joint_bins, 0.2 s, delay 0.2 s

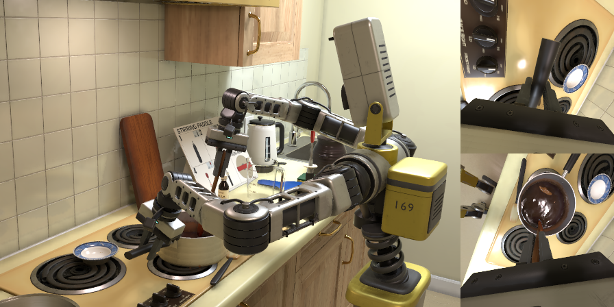R joints 105 -4 -82 69 -82 91 -59, 444 122 240, 12 17 -98, 70 69 20, 9. L joints 67 80 -68 109 -108 71 123, 465 402 93, 41 4 -91, 91 2 42, 23. Torso joints 465. Base. Camera -375 1341 673, 52 -81 -25, -83 -55 4

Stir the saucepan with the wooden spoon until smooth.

126 115 132 118 130 122 130 0 128 128 128 128 128 128 128 40 128 128 128 128
